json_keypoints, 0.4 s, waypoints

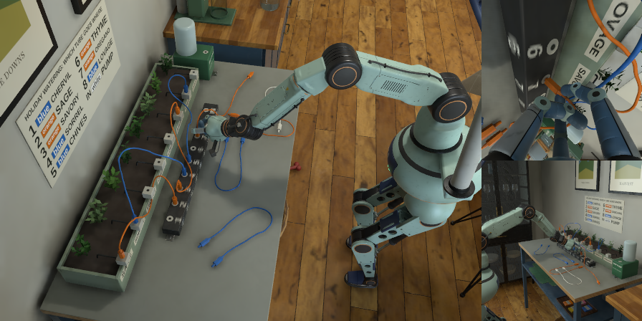R 766 66 891, 79 -32 -52, 48 -21 85, 13, tips 0 27 103, 8 2 143, -9 2 143. Base. Camera 417 1136 2072, 11 -63 -77, -98 -18 1
{"arm": {"points": [671.0, 104.2, 953.2, 757.9, 69.3, 876.4, 773.9, 62.3, 904.9], "thumb": [0.0, 26.9, 102.6], "index": [8.2, 2.3, 142.7], "middle": [-8.6, 1.9, 142.8]}, "base": [0.0, 0.0, 0.000]}

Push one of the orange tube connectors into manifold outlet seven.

{"arm": {"points": [672.3, 104.0, 941.6, 762.3, 67.8, 870.3, 771.9, 63.6, 887.4], "index": [-4.5, -2.1, 134.8], "middle": [5.1, -1.7, 134.7]}, "base": [0.0, -0.1, 0.000]}
